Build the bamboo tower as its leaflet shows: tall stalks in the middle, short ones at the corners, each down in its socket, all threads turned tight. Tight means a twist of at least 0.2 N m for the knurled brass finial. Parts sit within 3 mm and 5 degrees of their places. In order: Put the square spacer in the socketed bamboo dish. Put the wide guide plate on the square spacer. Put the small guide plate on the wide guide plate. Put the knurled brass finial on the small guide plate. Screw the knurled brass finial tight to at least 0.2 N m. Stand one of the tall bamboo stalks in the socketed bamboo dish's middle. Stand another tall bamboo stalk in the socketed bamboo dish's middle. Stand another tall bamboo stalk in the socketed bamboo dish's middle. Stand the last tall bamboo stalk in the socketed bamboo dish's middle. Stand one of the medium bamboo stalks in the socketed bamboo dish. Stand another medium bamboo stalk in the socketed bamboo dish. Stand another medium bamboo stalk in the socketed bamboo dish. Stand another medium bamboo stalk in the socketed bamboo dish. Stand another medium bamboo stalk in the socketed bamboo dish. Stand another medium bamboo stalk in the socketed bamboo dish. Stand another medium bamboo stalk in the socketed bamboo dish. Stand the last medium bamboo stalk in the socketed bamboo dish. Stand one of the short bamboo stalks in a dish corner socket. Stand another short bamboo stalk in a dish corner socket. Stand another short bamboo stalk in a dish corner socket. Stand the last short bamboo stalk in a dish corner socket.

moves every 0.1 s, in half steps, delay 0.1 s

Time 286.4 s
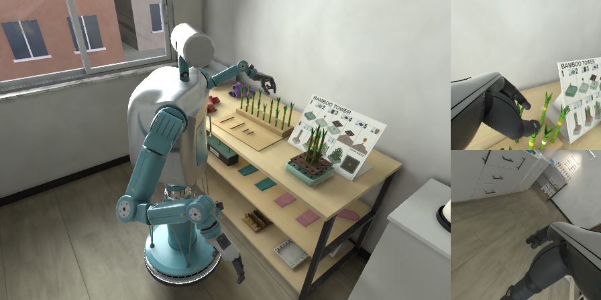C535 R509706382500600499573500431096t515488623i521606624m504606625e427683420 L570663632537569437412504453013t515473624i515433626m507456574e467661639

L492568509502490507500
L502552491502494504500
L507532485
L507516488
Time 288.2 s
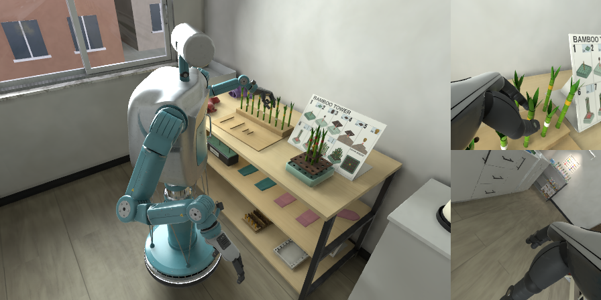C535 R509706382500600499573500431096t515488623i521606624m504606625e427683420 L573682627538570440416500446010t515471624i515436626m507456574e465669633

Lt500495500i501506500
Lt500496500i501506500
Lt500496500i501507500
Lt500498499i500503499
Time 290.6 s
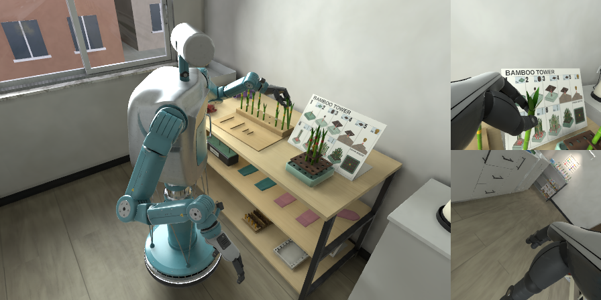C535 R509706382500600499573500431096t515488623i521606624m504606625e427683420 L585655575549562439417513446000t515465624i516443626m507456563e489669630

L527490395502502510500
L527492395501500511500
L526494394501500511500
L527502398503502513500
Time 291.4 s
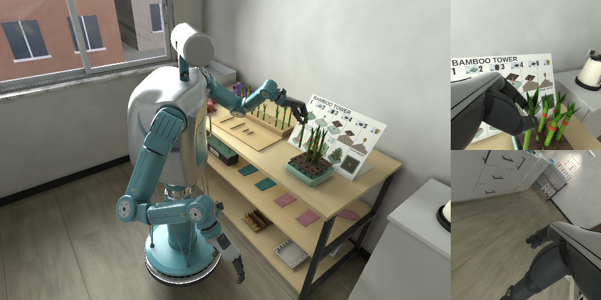C535 R509706381500600499573500431096t515488623i521606624m504606625e427683420 L597657534539570440416500446000t515465624i516443626m507456563e524671597

L511530478
L506522489
L503514497e496502505
L500510500
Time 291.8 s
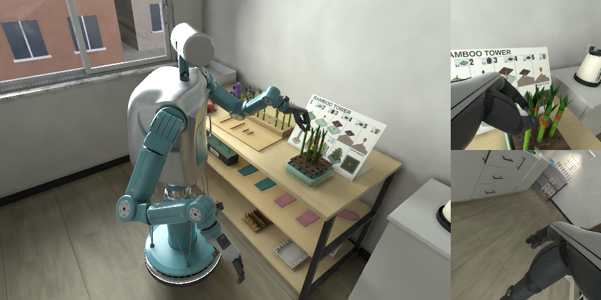C535 R509706382500600499573500431096t515488623i521606624m504606625e426683420 L599662530538570440416500446000t515465624i516443626m507456563e524673593

L499506502
L500504500
hold
L500500500t502490497m500499500
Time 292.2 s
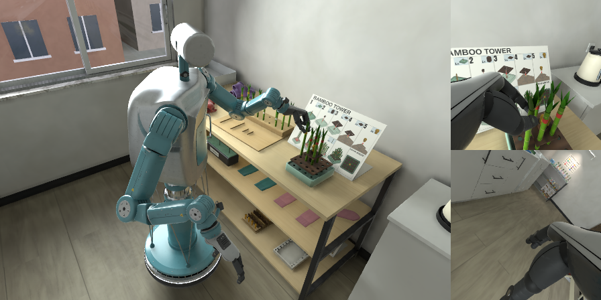C535 R509706382500600499573500431096t515488623i521606624m504606625e426683420 L599664530538570440416500446000t515465624i516443626m507456563e523673594

hold
hold
L500502503499500502500
L502506504497500503500
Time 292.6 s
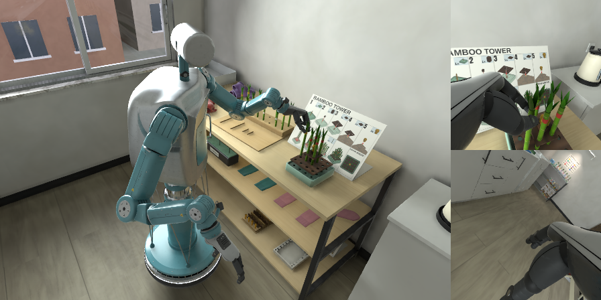C535 R509706382500600499573500431096t515488623i521606624m504606625e426683420 L599664530538570440416500446001t515465624i516443626m507455563e523673594

L503510505496500502500
L502510504
L499508502
L500508500
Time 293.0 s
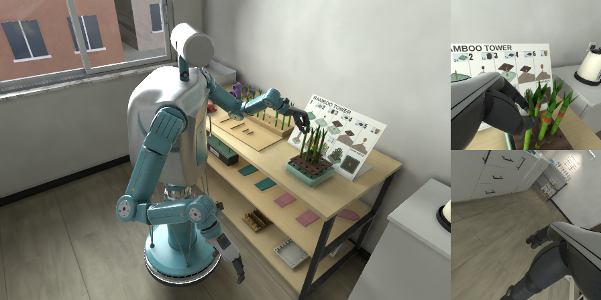C535 R509706382500600499573500431096t515488623i521606624m504606625e426683420 L599666531537569438416498446001t515465624i516443626m507455563e522674594

L500508500
L500506500
L500504500
L500506500
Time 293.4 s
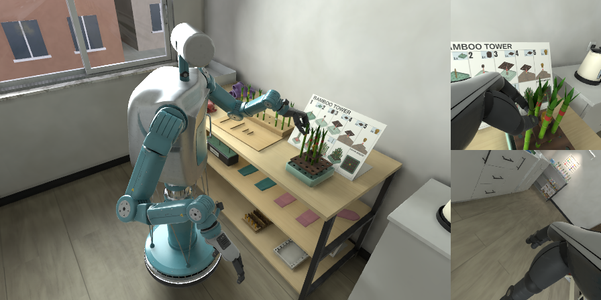C535 R509706382500600499573500431096t515488623i521606624m504606625e426683420 L599667531538569438416498446001t516465624i516443626m507455563e521674595

L500500500
hold
hold
hold
hold
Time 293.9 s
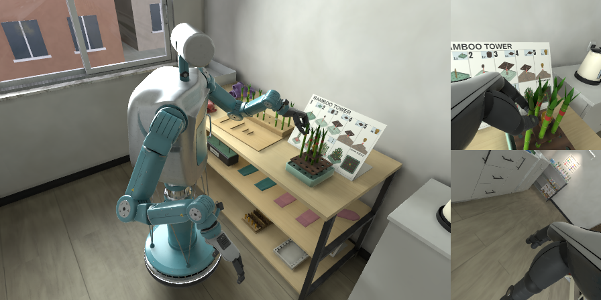C535 R509706382500600499573500431096t515488623i521606624m504606625e426683420 L599667531538569438416498446001t516465624i516443626m507455563e521674595

hold
L500490500
L500482500
L500484500
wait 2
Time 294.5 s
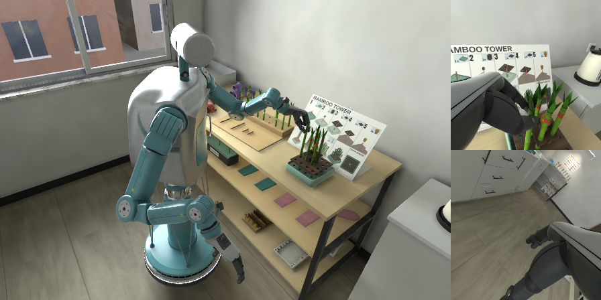C535 R509706382500600499573500431096t515488623i521606624m504606625e426683420 L599665531538569438416498446001t516465624i516443626m507455563e522673594

hold
L500502500
L500504497504500498500
L498508499
L500508500503500497500
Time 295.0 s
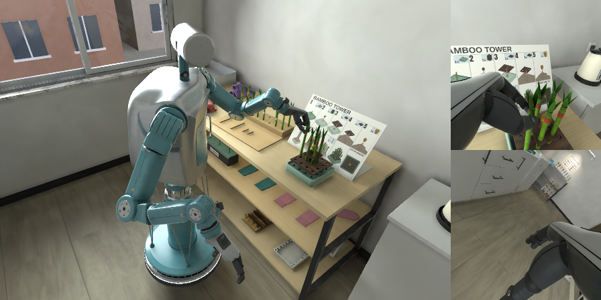C535 R509706382500600499573500431096t515488623i521606624m504606625e426683420 L599665531538570439416499446001t516465624i516443626m507455563e522673594

L502508501
L500506500
L500506500
L500506500
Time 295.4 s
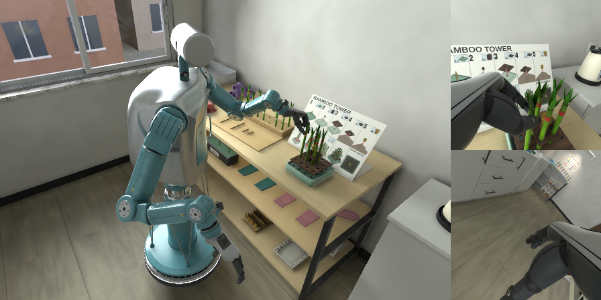C535 R509706382500600499573500431096t515488623i521606624m504606625e426683420 L599667531539570440416501446001t516465624i516443626m507455563e522674594

L500506500
L500506500
L500508500
L500510500
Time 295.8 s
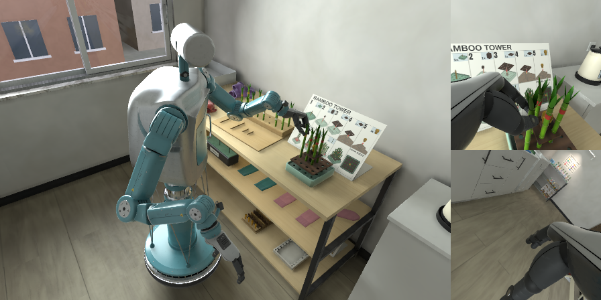C535 R509706382500600499573500431096t515488623i521606624m504606625e426683420 L599668531539570440416501446001t516465624i516443626m507455563e521675594

L500510500
L498512499
L498512499
L500512500
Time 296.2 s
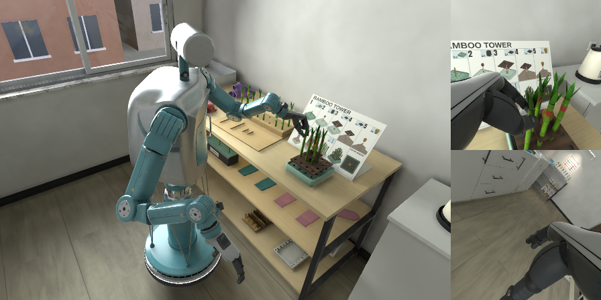C535 R509706382500600499573500431096t515488623i521606624m504606625e426683420 L599670531539570440416501446001t516465624i516443626m507455563e520676595

L500512500
L500512500
L500512500
L500512500
